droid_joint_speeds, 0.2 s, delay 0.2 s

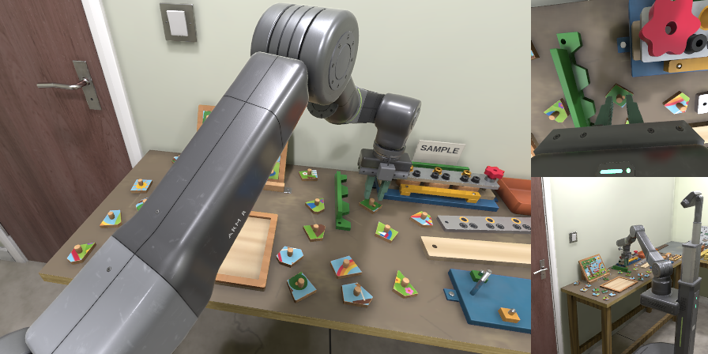R joints 27 68 43 0 70 -27, 653 -378 843, 0 0 -100, 0 -100 0, 23. Torso joints 449. Base. Camera 27 -186 1331, 79 12 -60, 16 -99 2

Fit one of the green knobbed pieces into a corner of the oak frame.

[0.00, 0.04, 0.03, 0.00, -0.07, 0.00, 0.79, 0.000, 0.000, 0.000, 0.00]
